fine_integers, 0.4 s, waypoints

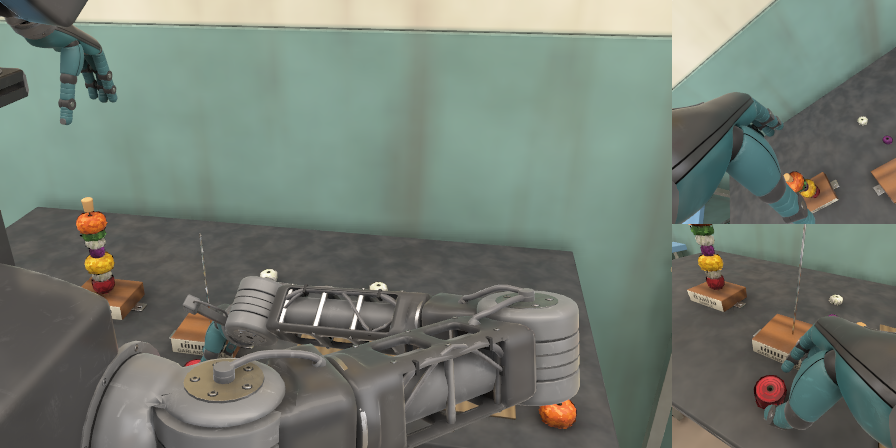R 456 -31 39, -9 49 -87, 98 18 0, 29, tips 15 16 124, 15 77 125, 6 44 74, -10 40 66. L 545 148 414, 0 0 -100, -100 0 0, 96, tips 15 12 123, 21 -106 124, 4 -106 125, -13 -107 122. Base. Camera -303 -411 681, 88 19 -44, 21 -98 -1
45598,-3090,3932,-17321,-20799,-4635,2929,1525,1614,12395,1530,7697,12520,599,4388,7428,-984,4020,6614,54511,14831,41404,-22216,22212,1,9600,1510,1200,12309,2106,-10567,12423,400,-10621,12529,-1251,-10690,12154,0,0,0

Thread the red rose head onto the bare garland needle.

45393,-1915,2063,-17325,-20799,-4649,2929,1522,1614,12391,1528,7713,12521,596,4397,7428,-968,4034,6656,54502,14835,41408,-22216,22214,-1,9600,1510,1200,12309,2106,-10567,12423,400,-10621,12530,-1251,-10690,12154,-13,-1,0
